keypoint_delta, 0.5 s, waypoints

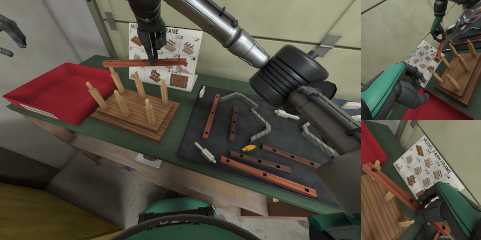R -93 193 412, 1 100 -1, -11 1 99, 14, tips 15 35 126, 21 66 128, 3 64 127, -10 40 66, -22 39 59. L -460 139 363, 28 94 20, -77 34 -55, 27, tips 15 -26 125, 24 -68 125, 6 -68 126, -10 -40 66, -21 -39 60. Base. Camera 441, 1 79 62, 100 -1 0

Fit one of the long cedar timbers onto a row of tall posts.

R444529517490500514508499485t500522493i500492498m501488495r500500500l501500499 L500499500497502497504499502t500500500i500499501m500499500l500500500 B500500500
